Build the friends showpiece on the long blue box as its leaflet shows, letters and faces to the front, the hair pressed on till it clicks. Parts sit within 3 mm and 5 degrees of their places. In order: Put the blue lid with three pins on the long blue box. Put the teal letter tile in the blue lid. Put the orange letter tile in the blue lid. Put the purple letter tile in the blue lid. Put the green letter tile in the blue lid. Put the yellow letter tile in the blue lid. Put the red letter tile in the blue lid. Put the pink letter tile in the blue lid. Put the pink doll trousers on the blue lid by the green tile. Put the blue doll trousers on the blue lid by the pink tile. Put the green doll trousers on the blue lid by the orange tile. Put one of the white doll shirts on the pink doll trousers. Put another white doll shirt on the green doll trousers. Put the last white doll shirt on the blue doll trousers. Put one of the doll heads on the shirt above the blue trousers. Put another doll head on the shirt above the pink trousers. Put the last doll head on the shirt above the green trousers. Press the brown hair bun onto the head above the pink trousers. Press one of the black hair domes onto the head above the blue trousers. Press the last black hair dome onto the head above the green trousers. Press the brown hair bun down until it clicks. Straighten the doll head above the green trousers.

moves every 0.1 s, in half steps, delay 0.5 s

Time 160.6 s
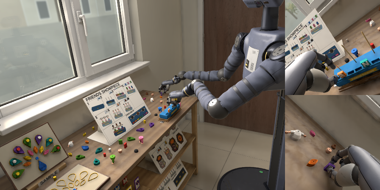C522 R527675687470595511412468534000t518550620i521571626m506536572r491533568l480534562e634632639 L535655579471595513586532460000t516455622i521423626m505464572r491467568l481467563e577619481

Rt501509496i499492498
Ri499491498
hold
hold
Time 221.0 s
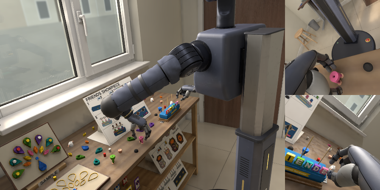C522 R553657607461589524436455563000t516545623i521577626m506536572r491533568l480534562e665602588 L484670519500600500402500519041t515482624i523426625m506424625r490460565l479461559e465593456

Lt500493500i500506500m500507500
Lt500488500i500512500m500512500
Lt500488500m500511500
Lt500497500i500501500m500501500
Lt499500500i500501500m500502500
Lt500498499i500502499m500502499
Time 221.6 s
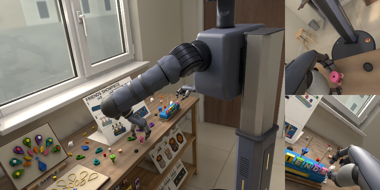C522 R553657607461589524436455563000t516545623i521577626m506536572r491533568l480534562e665602588 L484670519500600500402500519043t515482624i523424625m506425625r490460566l478461560e465593456

Lt501493498i500506499m500506498r500500498l501499499
Lt500499500i500501500m500502500r499500500l501500500
L500496500t500499500
L500490500t500494499i499502500m500502500r500500499l500500499
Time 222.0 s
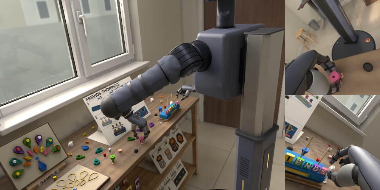C522 R553657607461589524436455563000t516545623i521577626m506536572r491533568l480534562e665602588 L484670519500600500402500519023t515472625i524433625m506434625r490460566l478461560e465593456

L500482500t501488497i499505499m500504498r500500497l500500497
L500476500t501488497m500505498l501500497
L500476500t501489497i499507498m500506498r500500497l501499497
Lr500500497
